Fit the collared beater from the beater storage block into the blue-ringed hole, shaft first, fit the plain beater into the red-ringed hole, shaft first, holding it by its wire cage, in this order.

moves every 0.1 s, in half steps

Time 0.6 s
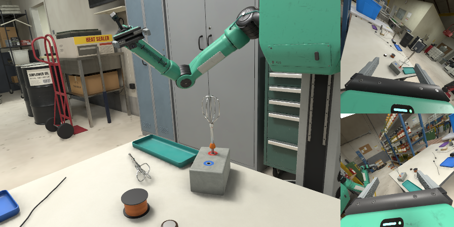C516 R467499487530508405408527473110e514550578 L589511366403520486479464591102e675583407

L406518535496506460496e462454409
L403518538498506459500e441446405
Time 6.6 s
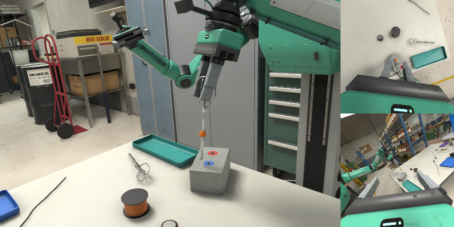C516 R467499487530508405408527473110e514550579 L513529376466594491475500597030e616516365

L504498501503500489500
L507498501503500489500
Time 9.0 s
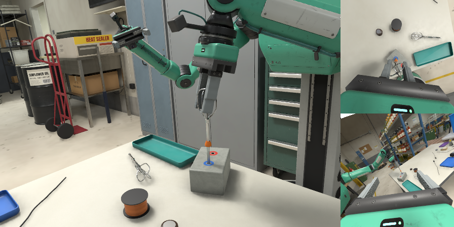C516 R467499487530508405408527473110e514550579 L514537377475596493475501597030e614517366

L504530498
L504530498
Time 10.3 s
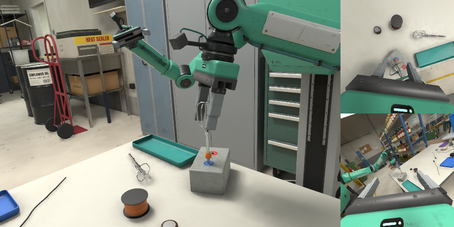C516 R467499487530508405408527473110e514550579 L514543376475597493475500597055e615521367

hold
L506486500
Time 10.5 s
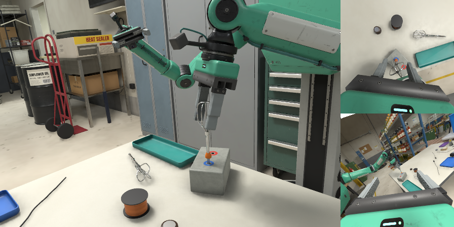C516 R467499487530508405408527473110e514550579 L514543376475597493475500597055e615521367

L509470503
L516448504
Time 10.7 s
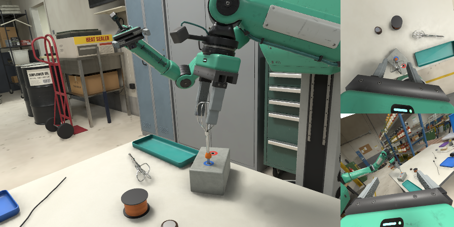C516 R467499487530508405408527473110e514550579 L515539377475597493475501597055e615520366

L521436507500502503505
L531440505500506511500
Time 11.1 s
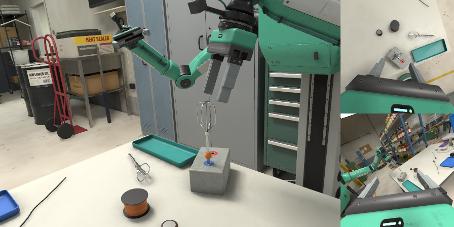C516 R467499487530508405408527473110e514550579 L520530378467594494479499598069e621518363

L548520505502524541509
L548532505502526544500
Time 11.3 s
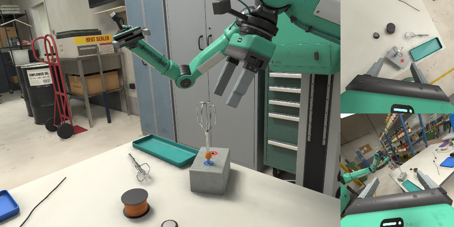C516 R467499487530508405408527473110e514550579 L526532378449586500491495599078e633524360

L547532506502526544509
L547530506504526542500
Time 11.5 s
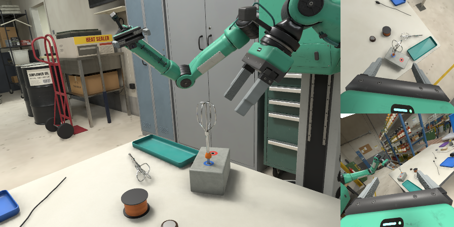C516 R467499487530508405408527473110e514550579 L531536379437577506501493600087e646530358

L548530507502526544508
L551530507504526545500
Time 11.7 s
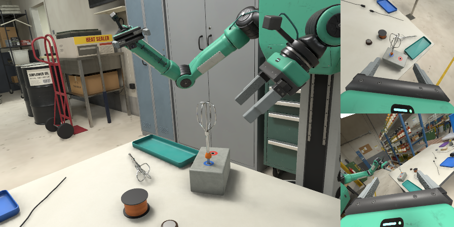C516 R467499487530508405408527473110e514550579 L534538380429569511509493599095e659535359

L553530509504526545508
L550528509504524542500
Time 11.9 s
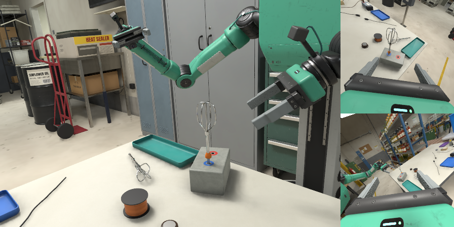C516 R467499487530508405408527473110e514550578 L541542381418554522522494597103e673538361

L547524506502522538505e588522526
L540520505502518532500
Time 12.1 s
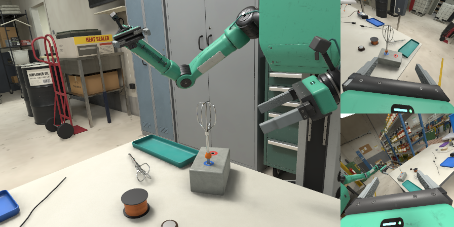C516 R467499487530508405408527473110e514550578 L546545381414542528530497595108e683540363

L530516504502514527500
L521510504500510520500
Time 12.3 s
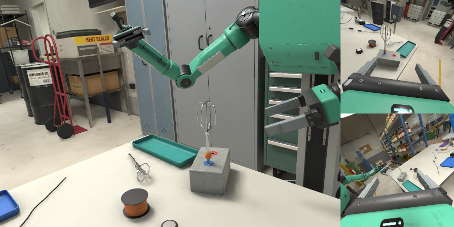C516 R467499487530508405408527473110e514550578 L548546381412534533534499594108e688542366

L514506502500506511500
L507502501
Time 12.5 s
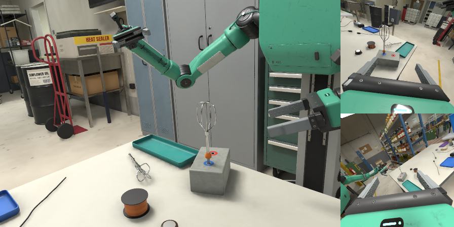C516 R467499487530508405408527473110e514550578 L550547382411531534536500593108e691543367

hold
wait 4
L500500503
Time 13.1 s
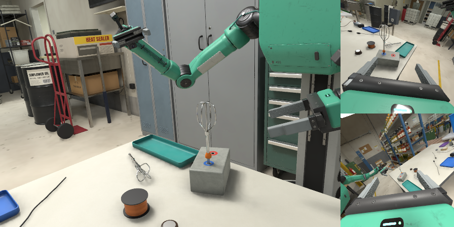C516 R467499487530508405408527473110e514550578 L550547381411531534536500593108e691543367

hold
hold
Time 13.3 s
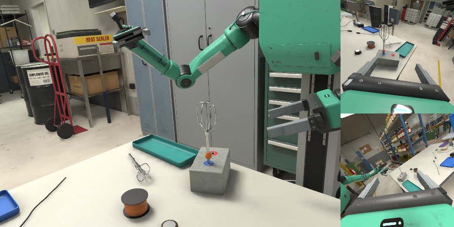C516 R467499487530508405408527473110e514550578 L549547382411531534536500593108e691543367

hold
R504504490503500503500
R505514477507498504494
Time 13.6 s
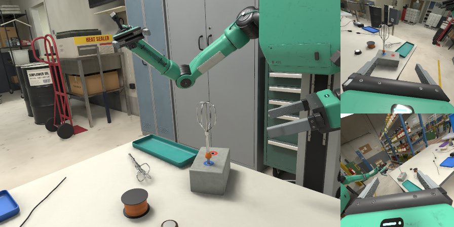C516 R467499486530509405407527473110e514549578 L549547382411531534536500593108e691543367

R507528455514498508500
R510540438519498512494
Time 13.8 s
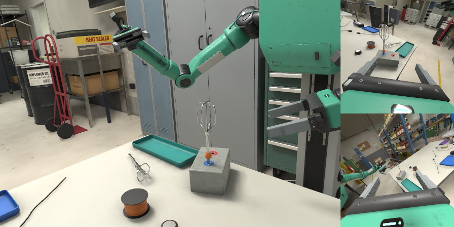C516 R468502482531514406407526473104e512549577 L549547382411531534536500593108e691543367

R512550420523496516500
R512558412527496518495
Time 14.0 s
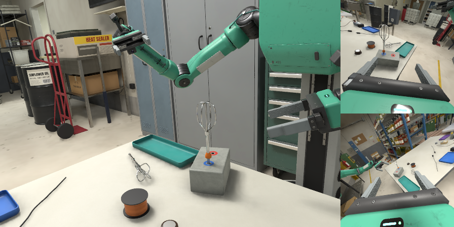C516 R469507474531523408406522474098e510547573 L549547382411531534536500593108e691543367

R512560409529496519500
R511560411529496519494
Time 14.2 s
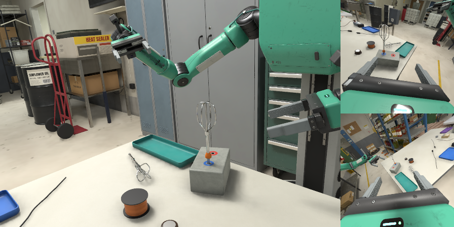C516 R470514464531534411405519474093e508545568 L549547382411531534536500593108e691543367

R511558411529496516500e479482430
R509558412529496516495e481482427
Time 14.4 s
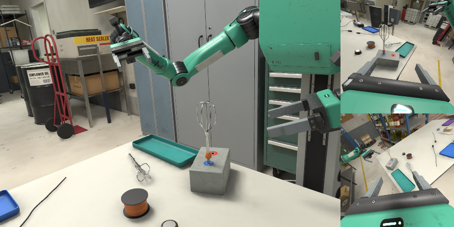C516 R471520454530545416405516474087e505543561 L549547382411531534536500593108e691543367

R511558413529496519500e483480425
R511558413529496519494
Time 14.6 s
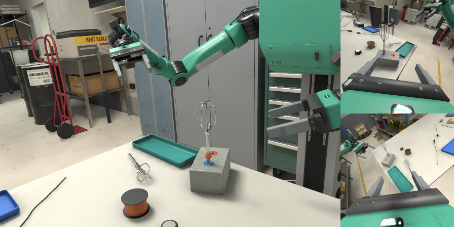C516 R471527445528556422404512474082e504541554 L549547382411531534536500593108e691544367

R509558412529496519500
R509558412529498519495
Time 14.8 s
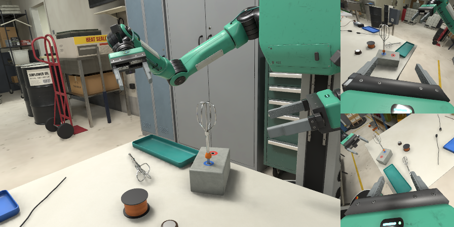C516 R472533435526565429404509473076e502538545 L549547382411531534536500593108e691544367

R508556414527498518500
R508556414527496518494
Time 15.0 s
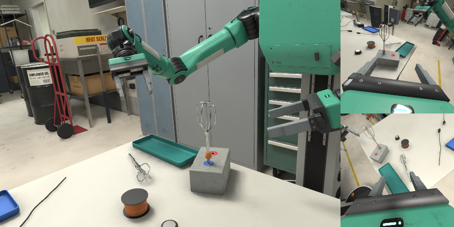C516 R473539426522574436404506473071e502535537 L549547382411531534536500593108e691544367

R508556414529496519500
R509556415529496519495
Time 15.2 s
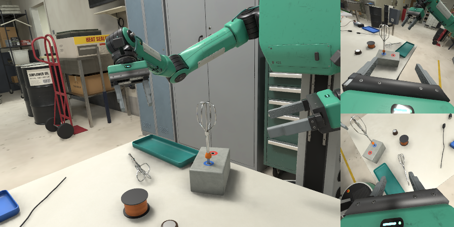C516 R474546417518581445404502471065e502531526 L549547382411531534536500593108e691544367

R507552421526496519500
R507548426523498516497
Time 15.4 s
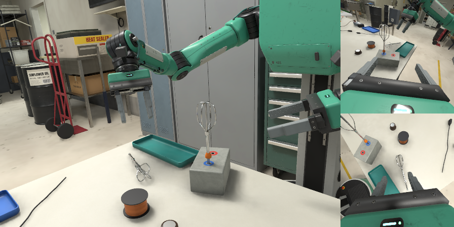C516 R474551408514587453405499470060e504527516 L550547381411531534536500593108e691544367

R504538438520498514500
R505530452517498511500
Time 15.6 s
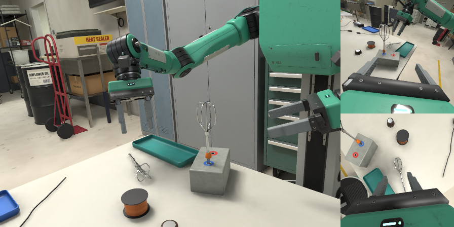C516 R475556401510591461405497469057e507523506 L550547381411531534536500593108e691543367

R502520469512498508500
R502512483506500506500
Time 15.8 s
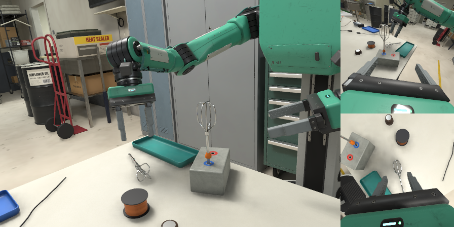C516 R475559396508594465406496467057e509520500 L550548381411531534536500593108e691543367

R500504494
hold
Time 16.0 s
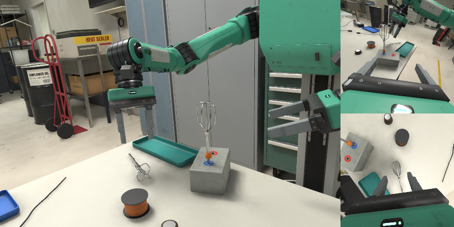C516 R475559395506594466406495468057e510520498 L550547381411531534536500593108e691543367

hold
hold
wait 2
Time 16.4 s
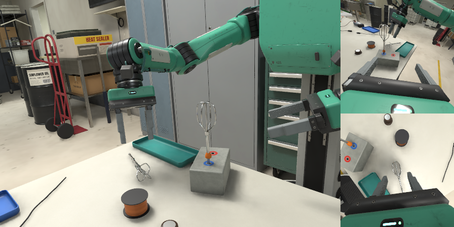C516 R475559395506594466406495468057e510520498 L550547381411531534536500593108e691543367

R503496506
hold
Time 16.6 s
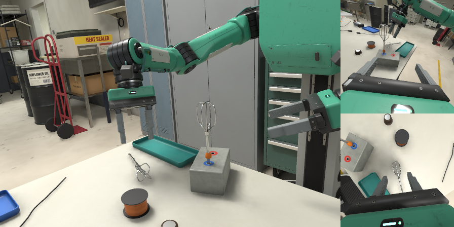C516 R475559395506594466406495468057e510520499 L550547381411531534536500593108e691543367

hold
hold
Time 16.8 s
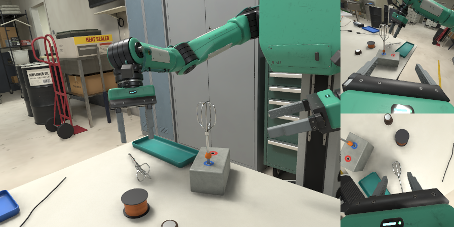C516 R475559396506594466406495468057e510520499 L550547382411531534536500593108e691544367

R503508500500498500497
R503520494500496500496
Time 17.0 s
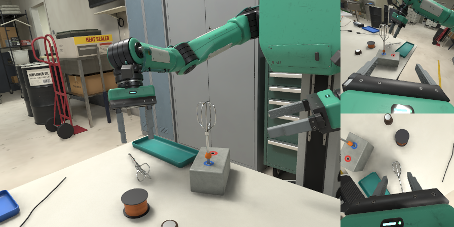C516 R476560395506594466406495467054e510520499 L550547382411531534536500593108e691544367

R507538487500492500500
R507548481500492500500
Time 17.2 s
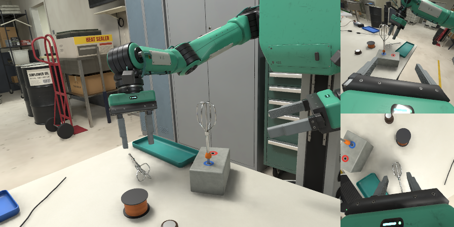C516 R476563394507594467407495465053e512520496 L550547382411531534536500593108e691544367

R507552481500494500500
R505546486499496501500
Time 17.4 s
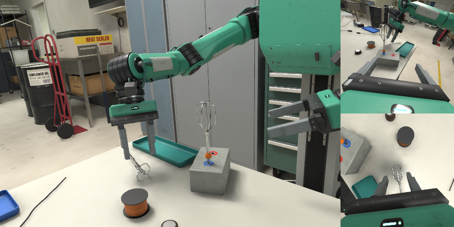C516 R477569391509594467407495462053e514521493 L550547381411531534536500593108e691544367

R505540489
R504538490
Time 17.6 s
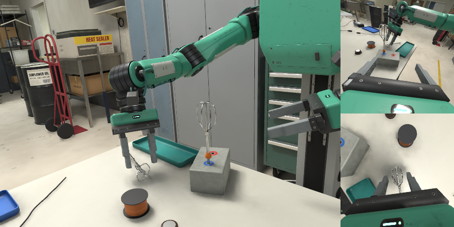C516 R477574390509594467408495461053e516522491 L550547381411531534536500593108e691543367

R505528491
R504518496500500500460
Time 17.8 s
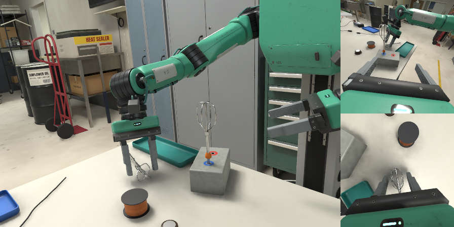C516 R477578388509594467408495461053e518522489 L550547381411531534536500593108e691543367

R503506500500500500460
R500502503500500500460
